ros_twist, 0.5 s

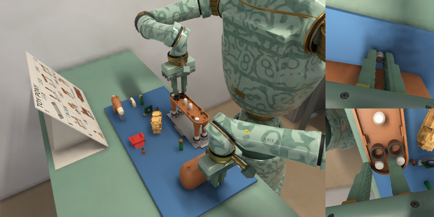R 376 -87 133, 0 0 -100, 100 -1 0, 26. L 452 242 31, -1 0 -100, 100 -1 -1, 13. Base. Camera 740 539 657, -32 -70 -64, -87 48 -8

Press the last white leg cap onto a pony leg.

right_twist: {linear: {x: 0.002, y: 0.000, z: 0.025}, angular: {x: 0.00, y: 0.00, z: 0.00}}
right_gripper: {position: 0.019}
left_twist: {linear: {x: 0.000, y: -0.001, z: 0.033}, angular: {x: 0.00, y: 0.00, z: 0.00}}
left_gripper: {position: 0.000}
cmd_vel: {linear: {x: 0.000, y: 0.000}, angular: {z: 0.000}}
